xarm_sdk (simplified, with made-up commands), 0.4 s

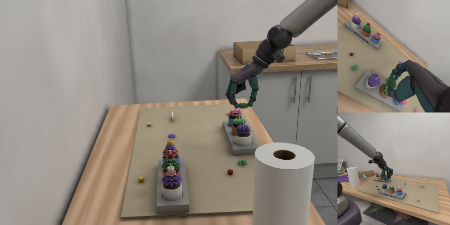R 473 -5 157, 0 0 -100, 100 7 0, 30, tips 15 24 124, 24 69 125, 6 68 125, -10 43 56, -22 42 51. Base. Camera 623 1150 575, 8 -93 -36, -100 -6 -5
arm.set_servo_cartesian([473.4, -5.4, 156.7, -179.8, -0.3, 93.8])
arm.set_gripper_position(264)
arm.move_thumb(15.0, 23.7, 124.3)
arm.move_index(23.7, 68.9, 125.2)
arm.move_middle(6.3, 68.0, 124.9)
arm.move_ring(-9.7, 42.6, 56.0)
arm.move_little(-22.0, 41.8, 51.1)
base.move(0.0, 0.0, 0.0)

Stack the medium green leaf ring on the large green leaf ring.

arm.set_servo_cartesian([481.5, -40.9, 147.1, -180.0, -0.1, 93.9])
arm.set_gripper_position(132)
arm.move_thumb(16.0, 35.6, 121.6)
arm.move_index(22.8, 62.3, 123.6)
arm.move_middle(6.2, 63.4, 123.4)
arm.move_ring(-9.8, 42.8, 55.9)
arm.move_little(-21.6, 41.8, 51.0)
base.move(-0.2, 0.0, 0.0)
